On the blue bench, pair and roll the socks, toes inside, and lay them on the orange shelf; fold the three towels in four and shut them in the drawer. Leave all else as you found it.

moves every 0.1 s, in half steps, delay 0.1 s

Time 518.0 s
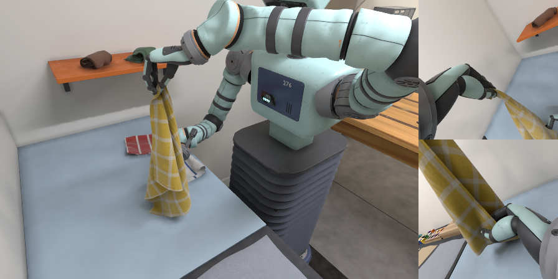C532 R480626388540524412409500458000t514536603i518547604m504548604e509638502 L473551380469594514595531500000t512467606i517458605m504460606e574520339

R493494510510502507500i499494498 L505506496500498500500
R485482521520506514500 L508510488500496500500
R480478525525506517500 L510512485499496502500
R480478525526506518500 L510512485499494502500
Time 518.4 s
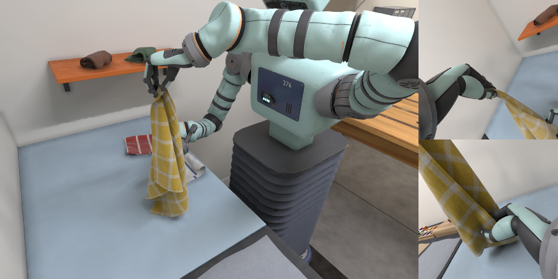C532 R477624392535538415408498461000t513536603i517547604m504547604e507637502 L474552378468594513595532502000t512467606i517458605m504460606e576520338

R480476525526506518500 L510512485499494502500
R480478525526506518500 L510512485497494501500
R480478525525506520500 L509512484497494501500
R480478525524506519500e461480493 L509512484499494502500e511498498
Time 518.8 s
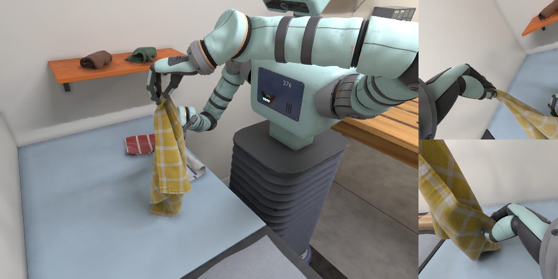C532 R471618398523561424407491465000t513536603i517547604m504547604e500635501 L476555373467594510594533506000t512467606i517458605m504460606e578521337

R480478525526506518500 L510512485499494502500
R481478524526506518500 L510512485497496501500
R481478524526506518500 L510512485497496501500
R481478524524506519500 L510512485499494502500
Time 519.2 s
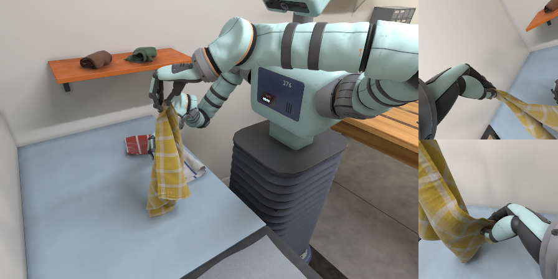C532 R466614403511576436407486466000t513536603i517547604m504547604e492630499 L477557370466594508594533509000t512467606i517458605m504460606e581521336

R474470516521500519500 L508518478499492502500
R465460508515492520500 L504524473499492502500
R462456503512488521500 L499528473499492502500
R460456502512486521500 L499528473497492501500
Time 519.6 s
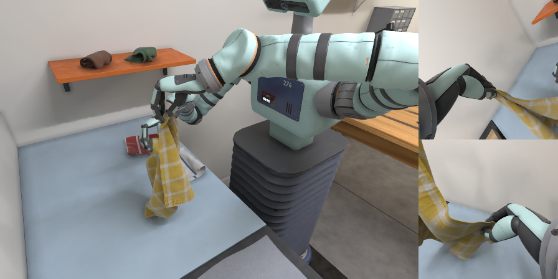C532 R459606406501584446411476460000t513536603i517547604m504547604e483623496 L478562364464593505593535515000t512467606i517458605m504460606e582524334

R460454502512486521500 L500528471497492501500
R462452503511488522500 L500526471499492502500
R462454503511488522500 L502526472499492502500
R462454503510488521500 L502526472499492502500
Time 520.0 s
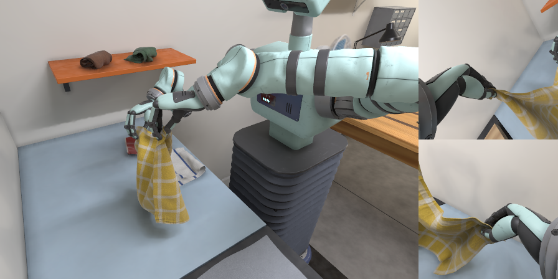C532 R449596406492589454421466449000t513536603i517547604m504547604e473613496 L477568357463593502591536520000t512467606i517458605m504460606e583527332

R462454503511488520500 L500528471499492502500
R462454503512486521500 L499526473499492502500
R462454503511486522500 L499526473499492502500
R462456503510488521500 L502526472498494503500
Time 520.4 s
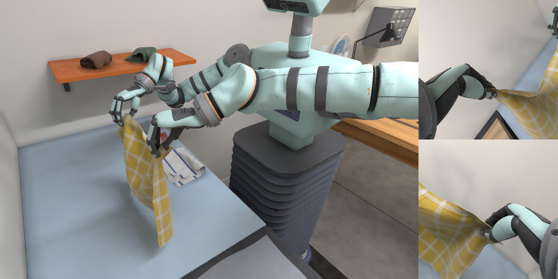C532 R439584407480590462434459437000t513536603i517547604m504547604e466603495 L477574350462593499589537526000t512467606i517458605m504460606e583531331

R476470503507492515500 L502518482499496502500
R494490501 L502508494
L502502501
hold
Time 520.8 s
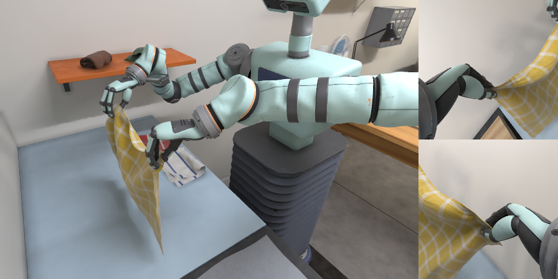C532 R436581407477590464438458434000t513536603i517547604m504547604e464599495 L477576348462592498589537527000t512467606i517458605m504460606e583532330

hold
hold
hold
hold
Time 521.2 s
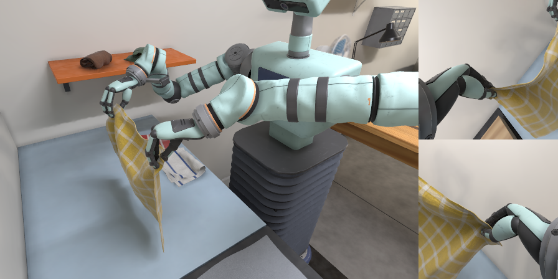C532 R436582407477590463438458434000t513536603i517547604m504547604e464600495 L477576348462592498589537527000t512467606i517458605m504460606e583532330

hold
hold
hold
hold
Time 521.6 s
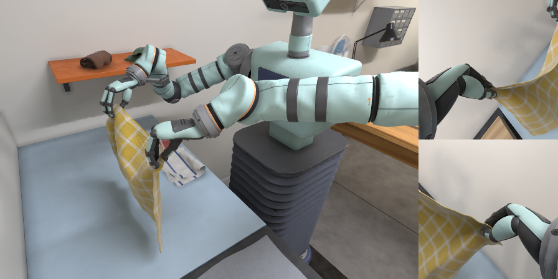C532 R436582407477590463438458434000t513536603i517547604m504547604e465600495 L477576348462592498589537526000t512467606i517458605m504460606e583532330

hold
hold
hold
hold
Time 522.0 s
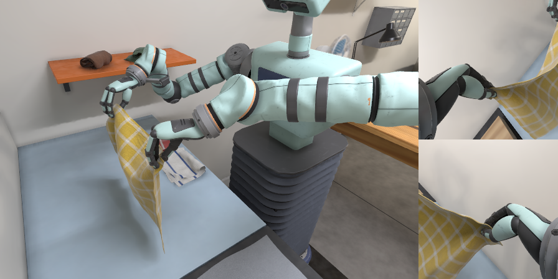C532 R436582407477590463438458434000t513536603i517547604m504547604e465600495 L477576348462592498589537526000t512467606i517458605m504460606e583532330

hold
hold
hold
hold
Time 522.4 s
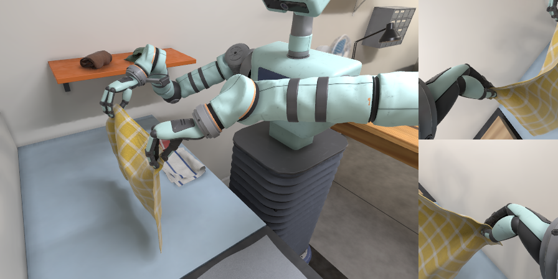C532 R436582407477590463438458434000t513536603i517547604m504547604e465600495 L477576348462592498589537526000t512467606i517458605m504460606e583532330

hold
hold
hold
hold
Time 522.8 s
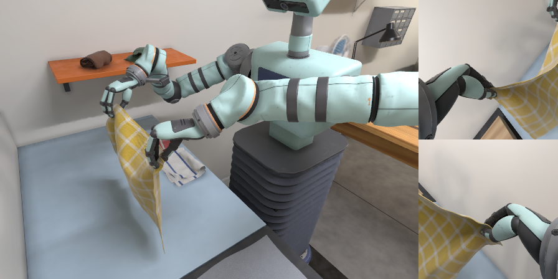C532 R436582407477590463438458434000t513536603i517547604m504547604e465600495 L477576348462592498589537526000t512467606i517458605m504460606e583532330

hold
hold
hold
hold
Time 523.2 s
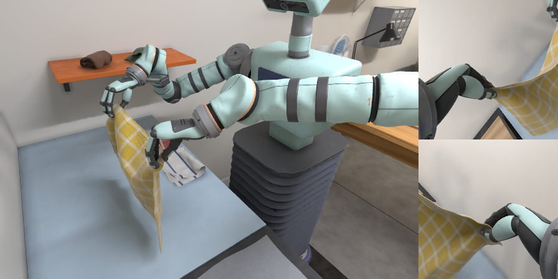C532 R436582407477590463438458434000t513536603i517547604m504547604e465600495 L477576348462592498589537526000t512467606i517458605m504460606e583532330

hold
hold
hold
hold
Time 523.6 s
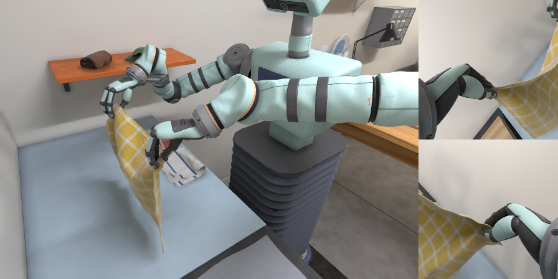C532 R436582407477590463438458434000t513536603i517547604m504547604e465600495 L477576348462592498589537526000t512467606i517458605m504460606e583532330

hold
hold
hold
hold
hold
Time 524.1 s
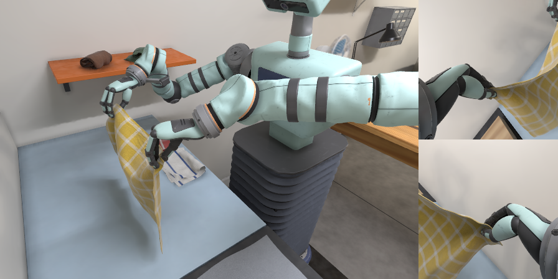C532 R436582407477590463438458434000t513536603i517547604m504547604e465600495 L477576348462592498589537526000t512467606i517458605m504460606e583532330

hold
hold
hold
Re509516480
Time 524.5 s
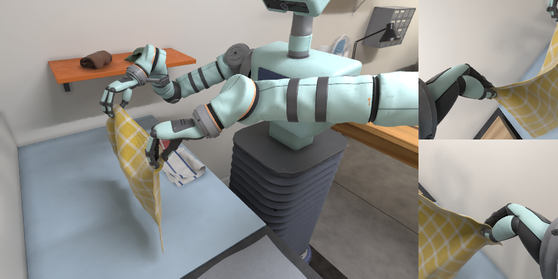C532 R436582407477590463438458434000t513536603i517547604m504547604e465600495 L477576348462592498589537526000t512467606i517458605m504460606e583532330

Re522534461
Re526536455
Re517524468
hold
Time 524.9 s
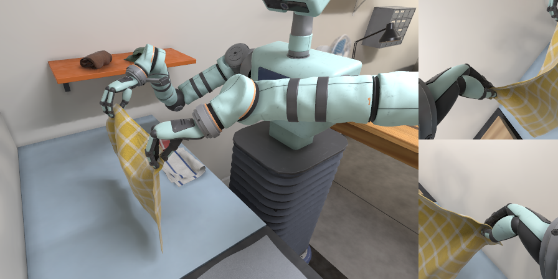C532 R436582407478590463438458434000t513536603i517547604m504547604e469607488 L477576348462592498589537527000t512467606i517458605m504460606e583532330

hold
hold
hold
hold
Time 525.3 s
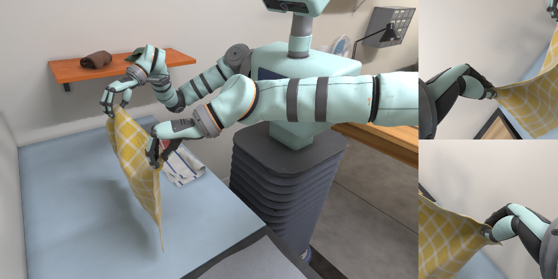C532 R436582407477590463438458434000t513536603i517547604m504547604e469607487 L477576348462592498589537526000t512467606i517458605m504460606e583532330

L500502500
R492502494501500498500 L493502493498498499500
R482502488503498499500 L484500484499496497500e485490507
R477500484503498499500 L481502482501496496500
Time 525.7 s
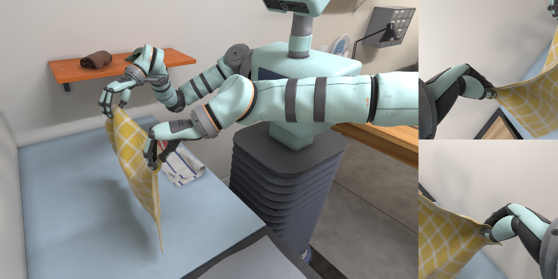C532 R434582405478591464438459433000t513536603i517547604m504547604e468605486 L475576346463593498589536528000t512467606i517458605m504460606e582532331

R476500486 L478502482498496496500
R477500487501500498500 L480502484498496496500
R477502487503498499500 L481500482499496497500
R479500485503498499500 L481500482499494497500
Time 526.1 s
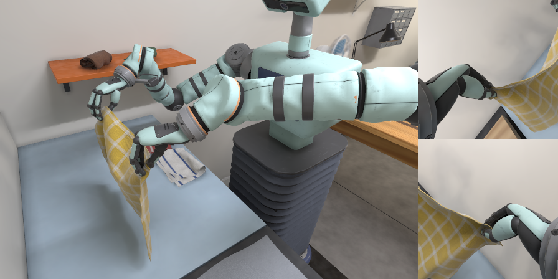C532 R428582402480592466438461432000t513536603i517547604m504547604e467602484 L470576342466594496589534530000t512467606i517458605m504460606e577531332

R479500485 L481502482499494497500
R477500487503498499500 L481502482499496497500
R479502488 L482502483499496497500
R490508493 L491508492499498497500
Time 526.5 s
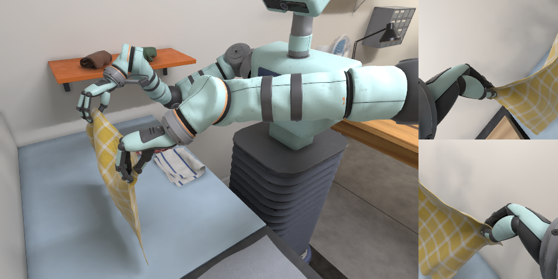C532 R423582398481593468439463430000t513536603i517547604m504547604e466599481 L465577337469595495589531534000t512467606i517458605m504460606e572532333

R502514501 L500514500
R505516503 L505516503
R505516503 L507516505
R502512504 L505512503
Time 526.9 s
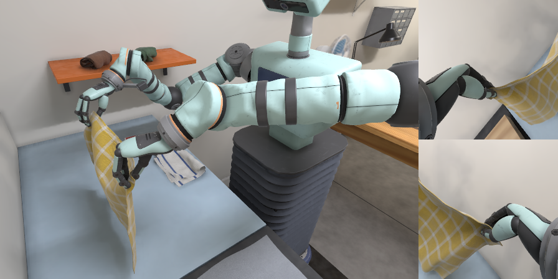C532 R423585398480592467439463430000t513536603i517547604m504547604e467601482 L465580337469595495589531534000t512467606i517458605m504460606e572533333

hold
hold
R503500502
hold
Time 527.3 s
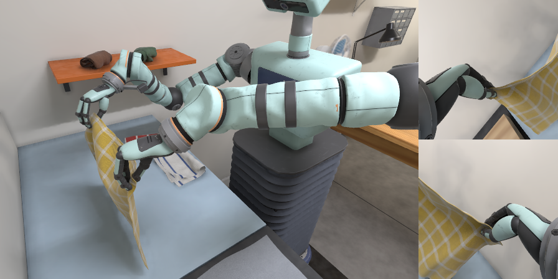C532 R423585399480593467439463430000t513536603i517547604m504547604e467601482 L466580337469595495589531534000t512467606i517458605m504460606e572533333

hold
R503508502 L503508502
R507516505 L507516505
R515522510501500498500 L516520511
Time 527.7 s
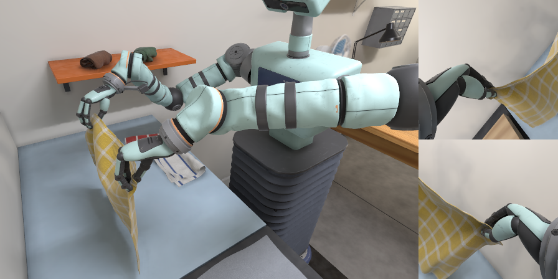C532 R424587399480593468439463431000t513536603i517547604m504547604e467602483 L466582338469595495589531534000t512467606i517458605m504460606e572534333

R526524518503498495500 L526524518499500497500
R531524522505498496500 L531526522501500496500e512498496
R530524523504500498500 L531526522502500497500e511496498
R529526522505500496500 L531526522502500497500e513502495
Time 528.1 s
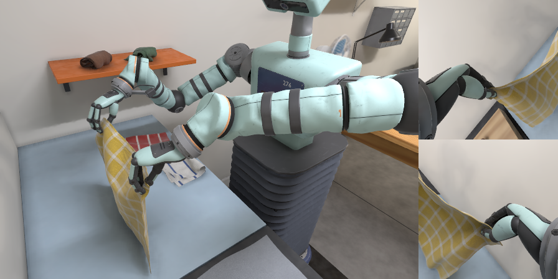C532 R430592403483594470438466429000t513536603i517547604m504547604e469607487 L472587342471596495590529534000t512467606i517458605m504460606e575534331

R530526520503498495500 L531526522501500496500
R530524520503498495500 L530524520501500496500
R530524520505500496500e513520513 L529526522502500497500
R531524522505500496500 L530526523502500497500
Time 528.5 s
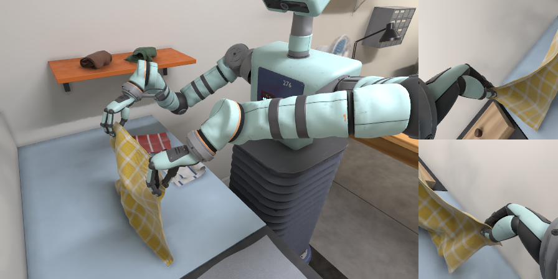C532 R436598408486595473438470428000t513536603i517547604m504547604e472611491 L478593346474596496590526534000t512467606i517458605m504460606e578536330

R531526522505498496500 L531526522501500496500
R530526520505498496500 L533526523502500494500
R530526523505498496500 L533528523502502494500
R530528523506498495500 L533528523502502494500
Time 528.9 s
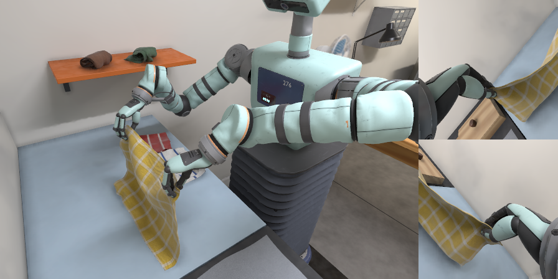C532 R443604413489596476438474426000t513536603i517547604m504547604e475615496 L485598351477597497591523534000t512467606i517458605m504460606e580537329

R531528522506498495500 L533530525502502494500
R531528522506498495500 L533530525502502494500
R531528522506498495500 L533528523503500495500
R531526522506498495500 L533528523503500495500e503502499
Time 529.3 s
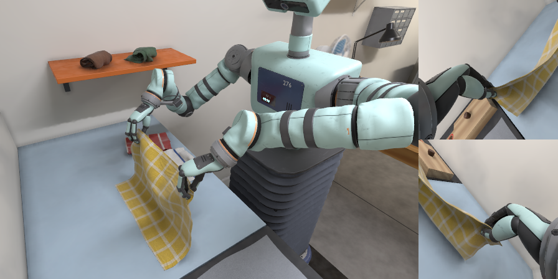C532 R450610417493598480438480424000t513536603i517547604m504547604e478618501 L493605356481598499592518534000t512467606i517458605m504460606e582540328

R531528522505498496500 L533528523502502494500
R531528522505498496500e518516517 L535528524502502494500
R531526522506498495500 L535530524502502494500
R530526520506498495500 L533530523502502494500
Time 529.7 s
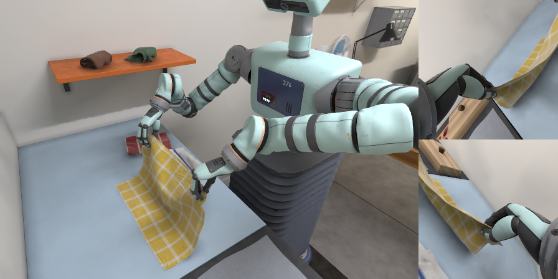C532 R458616423497599485438486422000t513536603i517547604m504547604e481621505 L501612362486599501594513532000t512467606i517458605m504460606e583541327

R530528520506498495500 L532530524503502492500
R531528522506498495500 L532528524
R530526520505498496500 L531526522502500494500
R518516512 L521516515
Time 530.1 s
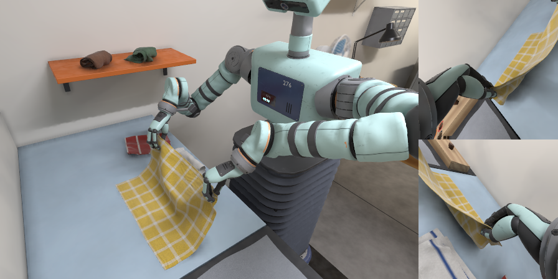C532 R463621427500599488439491421000t513536603i517547604m504547604e485623510 L507617366490599502594509532000t512467606i517458605m504460606e583544326

R507506505
R502502501501500498500
L500502500
hold
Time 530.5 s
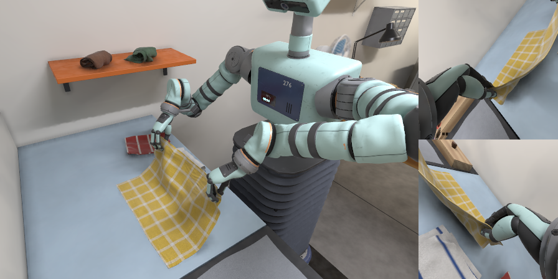C532 R464622427501599489439492421000t513536603i517547604m504547604e485623510 L508618367490600503594508532000t512467606i517458605m504460606e582544326

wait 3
E500503
E500520
E500543
E500559
